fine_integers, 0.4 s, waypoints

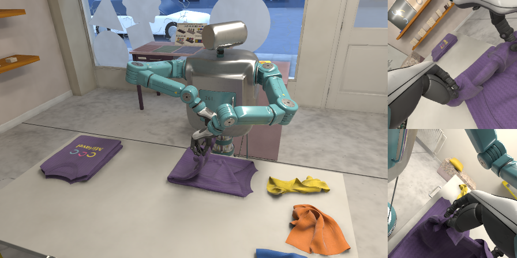R 361 38 964, 0 0 -100, 0 100 0, 0, tips 13 43 123, 26 52 124, 4 56 125. L 529 37 964, 0 0 -100, 0 100 0, 0, tips 11 -41 123, 21 -54 125, 3 -56 125. Base. Camera 1466 348 1618, -82 -30 -48, -32 95 -4
36077,3793,96388,-5,-31415,-42,0,1328,4302,12293,2611,5191,12370,385,5645,12505,52900,3692,96367,1,31405,-53,0,1137,-4102,12306,2051,-5402,12474,304,-5575,12492,0,0,0

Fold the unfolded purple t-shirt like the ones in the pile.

36259,7246,94224,-145,-31409,-40,0,1942,7248,10742,1962,3710,11604,496,4496,11966,53070,7116,94237,8,31407,-45,0,1929,-7168,10742,1957,-3337,11427,443,-4533,11963,0,-18,-1
